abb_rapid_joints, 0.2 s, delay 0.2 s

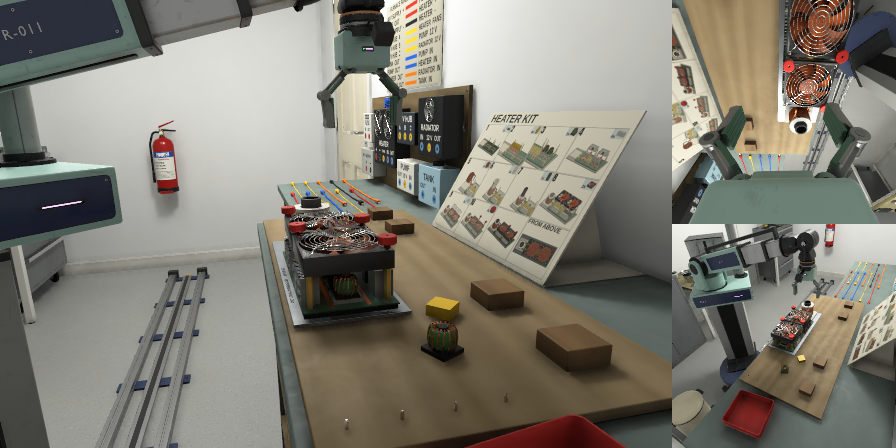R joints -49 103 110 52 0 -103 87, 443 461 254, 0 0 -100, -61 -80 0, 96. Torso joints 699. Base. Camera 829 -142 276, -58 78 -24, 81 59 -3
MoveAbsJ [-49.5,103.3,110.1,51.6,0.1,-103.2,86.8], vmax, fine, tool0;
g_MoveTo 96.0;
Set_torso [698.8];
Set_base [0.0,0.0,0.0];

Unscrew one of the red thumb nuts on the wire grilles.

MoveAbsJ [-49.1,101.4,106.0,48.1,0.0,-101.2,105.4], vmax, fine, tool0;
g_MoveTo 57.0;
